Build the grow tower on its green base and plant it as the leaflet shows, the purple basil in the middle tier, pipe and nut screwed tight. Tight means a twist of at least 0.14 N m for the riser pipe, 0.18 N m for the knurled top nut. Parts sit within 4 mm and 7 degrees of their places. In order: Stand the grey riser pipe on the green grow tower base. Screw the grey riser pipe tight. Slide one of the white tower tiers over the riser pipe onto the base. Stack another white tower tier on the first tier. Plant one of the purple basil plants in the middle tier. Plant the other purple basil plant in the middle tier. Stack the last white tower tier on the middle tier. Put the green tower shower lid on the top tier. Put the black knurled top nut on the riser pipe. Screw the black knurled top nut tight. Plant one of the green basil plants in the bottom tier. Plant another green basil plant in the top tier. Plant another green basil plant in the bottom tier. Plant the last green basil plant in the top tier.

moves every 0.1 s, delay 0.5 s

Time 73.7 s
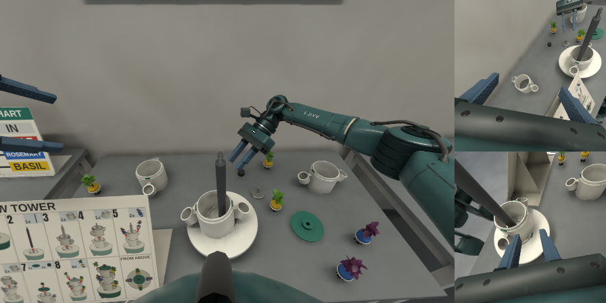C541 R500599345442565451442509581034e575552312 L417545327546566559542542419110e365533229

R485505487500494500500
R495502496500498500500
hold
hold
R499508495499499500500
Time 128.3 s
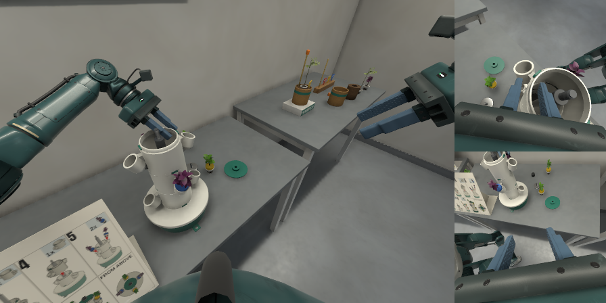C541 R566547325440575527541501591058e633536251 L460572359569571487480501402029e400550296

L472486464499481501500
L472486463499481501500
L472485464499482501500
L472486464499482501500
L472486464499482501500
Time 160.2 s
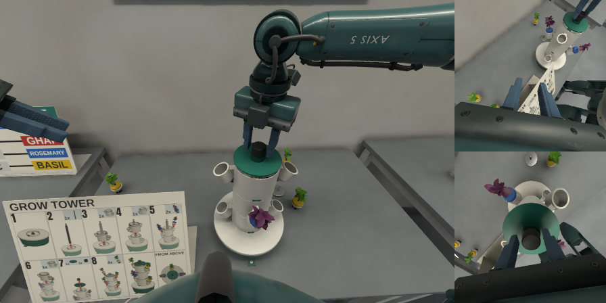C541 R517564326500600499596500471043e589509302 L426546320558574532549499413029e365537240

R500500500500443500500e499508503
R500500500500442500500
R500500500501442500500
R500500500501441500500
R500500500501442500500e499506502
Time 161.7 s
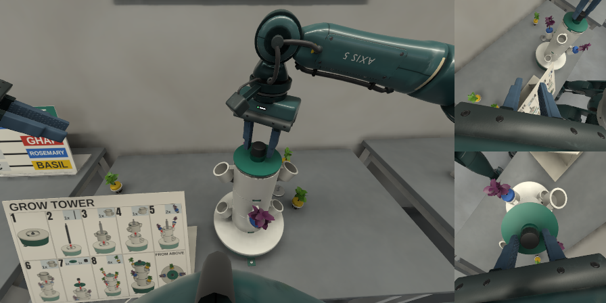C541 R517564326500600499404500529043e589523307 L426546320558574532549499413029e365537240

R500500500500500500482
hold
hold
hold
hold
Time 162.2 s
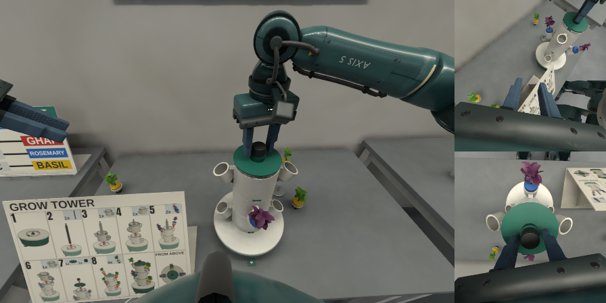C541 R517565326500600499405500468043e589525307 L426546320558574532549499413029e365537240

R500500500500500500493
R500500500500500500504
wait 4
R500500500500523500500
R500500500500546500500e501492498
R500500500499558500500
R500500500499558501500
R500500500500558501500
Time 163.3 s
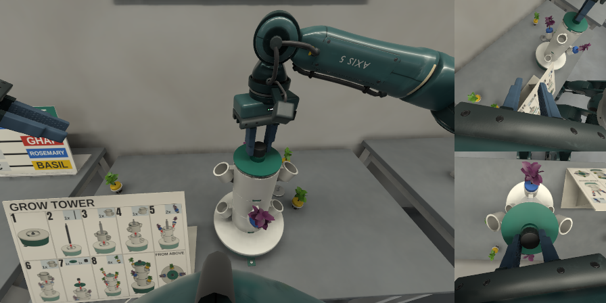C541 R517565326500600499405500468031e589525307 L426546320558574532549499413029e365537240

R499500500500558500500e502491497
R499500500499558500500
R499500500500558501500
R499500501500559501500
R499500501499558501500e500490497
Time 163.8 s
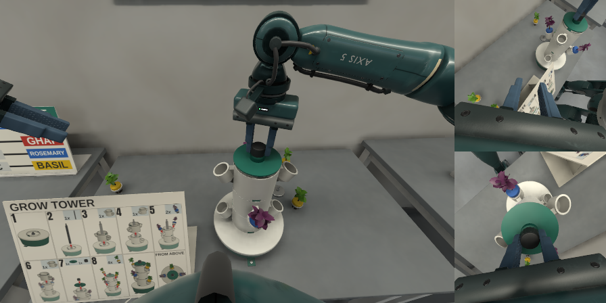C541 R517565326500600499413501549031e589521306 L426546320558574532549499413029e365537240

R498500501500558501500
R498500502500558501500
R498500502499558501500
R499500502500558501500
R499500503500558501500e499489496
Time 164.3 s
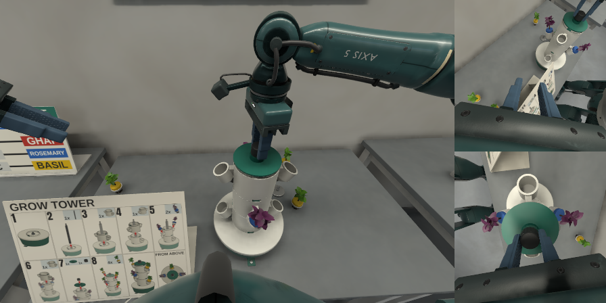C541 R518565326501600499499501600031e589517305 L426546320558574532549499413029e365537240

R499499503500558501500
R499499503500558501500
R499499503500558501500
R500499503500559501500
R500499503500559500500e498487495
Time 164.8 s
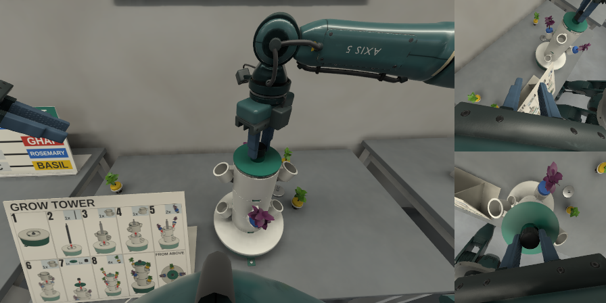C541 R518565326501600499586500551031e589512304 L426546320558574532549499413029e365537240

R500499503500558500500
R501499503500558500500
R501499503500558500500
R501499503500555500500
R501499502500535500500
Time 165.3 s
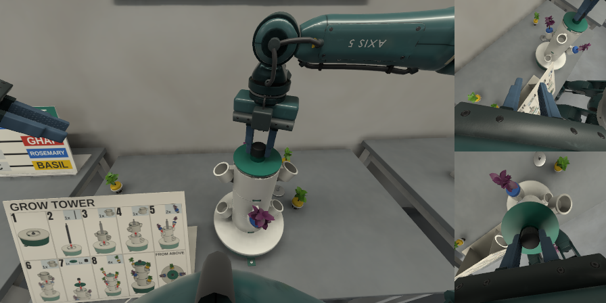C541 R517565326500600499587499451031e589507302 L426546320558574532549499413029e365537240

R501499502500514500500e499494497
hold
hold
R501499502500499500512
hold
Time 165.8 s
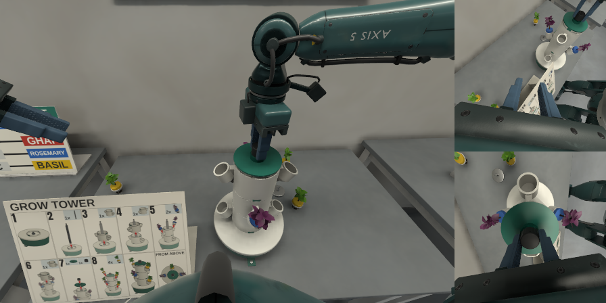C541 R517565326500600499507499400031e587502299 L426546320558574532549499413029e365537240

hold
hold
R500500499500496500500
R500500500500477500500
R500500500500456500500
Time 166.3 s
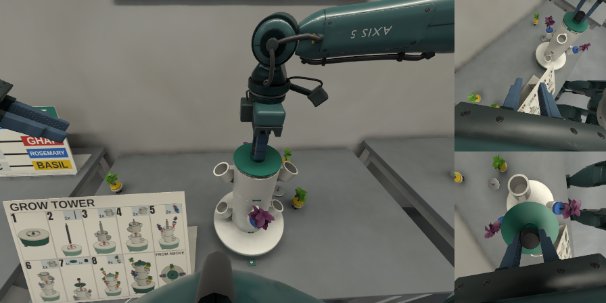C541 R517565326501600500501500400037e587501299 L426546320558574532549499413029e365537240

R500501500500445500500
R500500500501443500500
R500500500501442500500
R500500500501441500500e502509503
R500501500500442500500
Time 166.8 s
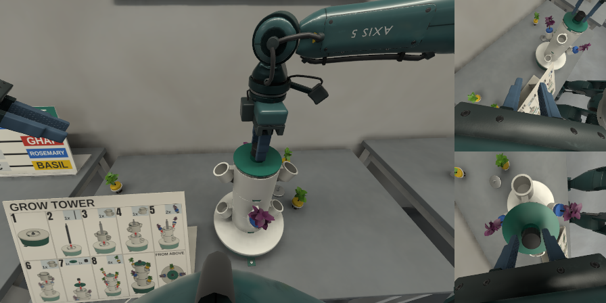C541 R517565327500600499523499403043e588503300 L426546320558574532549499413029e365537240

R500500500501442500500
R500500500501442500500
R500500500501442500500
R500501500500442500500e500508503
R500500500500442500500
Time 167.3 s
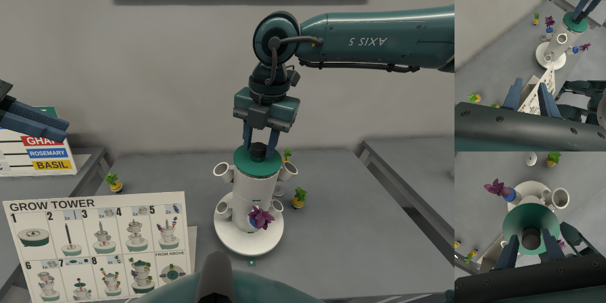C541 R517565326500600499596500471043e589509302 L426546320558574532549499413029e365537240

R500500500501442500500
R500500500501442500500
R500500499501443500500
R500500500501443500500e500506502
R500500500500442500500
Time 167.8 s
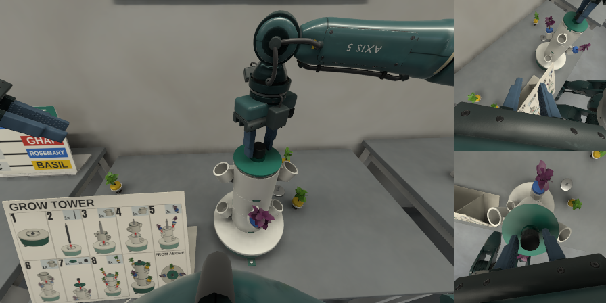C541 R517565326500600499573501568043e589514304 L426546320558574532549499413029e365537240

R500500500500442500500
R500501500500442500500
R500500500501442500500
R500500500501443500500e500504501
R500500500501446500500
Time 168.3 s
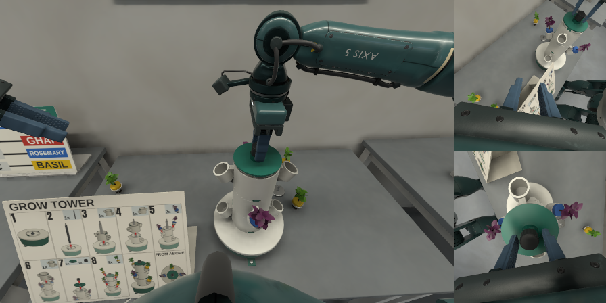C541 R517565327500600500478500597043e589519306 L426546320558574532549499413029e365537240

R500500500500465500500
R500500500500486500500
R500500500
R500500500500500499482
hold
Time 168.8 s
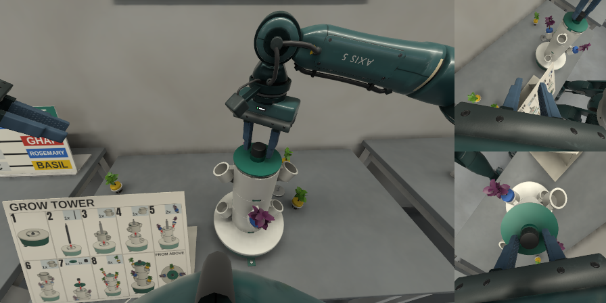C541 R517565326500600499405500530043e589522307 L426546320558574532549499413029e365537240

R500500500
hold
R500500500500504500500
R500500500500524500493
R500500500500545500504
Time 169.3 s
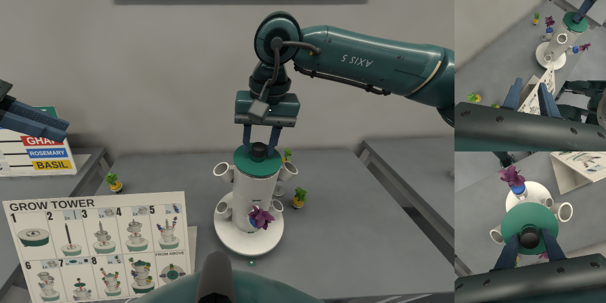C541 R517565326500600499400501509035e589523307 L426546320558574532549499413029e365537240

R500500500500556500500
R499500500500558500500
R499500500500557500500e501490497
R499500500500557501500
R499500501499558501500
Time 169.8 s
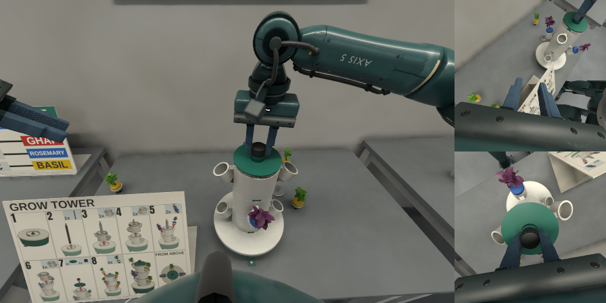C541 R517565326501600499405501531031e589522307 L426546320558574532549499413029e365537240

R499500501499559501500
R498500501500559501500e500490497
R498500501500558500500
R499500502499558500500
R499500502499558501500
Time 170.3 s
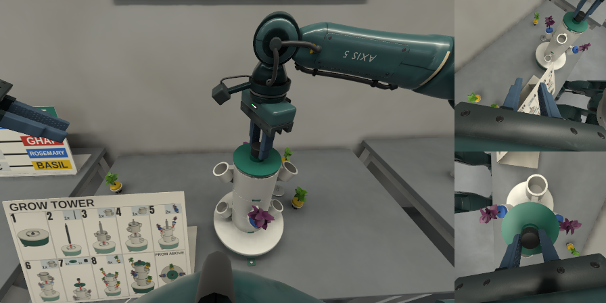C541 R518565326501600499478501597031e589518305 L426546320558574532549499413029e365537240

R499500502500558501500e499489496
R499500503500558501500
R499500503500558501500
R499500503500559501500
R500500503500558501500
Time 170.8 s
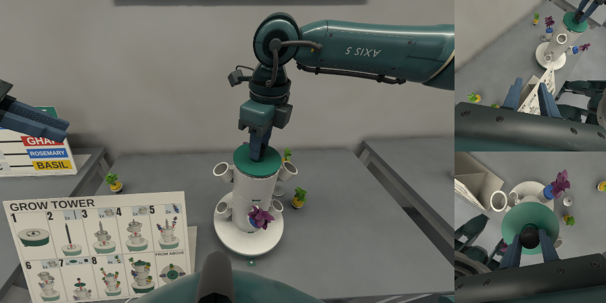C541 R518565326501600499573500568031e589514304 L426546320558574532549499413029e365537240

R500500503500559501500e498487495
R500500503500558500500
R501500503500558500500
R501500503500558500500
R501500503500555500500
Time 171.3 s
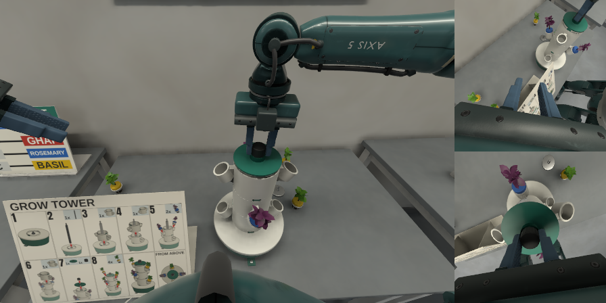C541 R517565326501600499595499470031e589508302 L426546320558574532549499413029e365537241

R501500502500535500500
hold
hold
hold
R501499502500500500512
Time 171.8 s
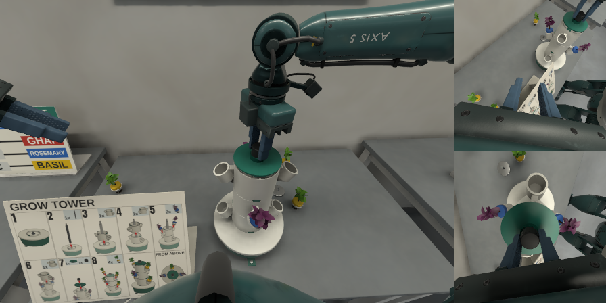C541 R517565326501600499523499403031e588502300 L426546320558574532549499413029e365537240

hold
hold
hold
R500501499500487500500
R500501500500465500500
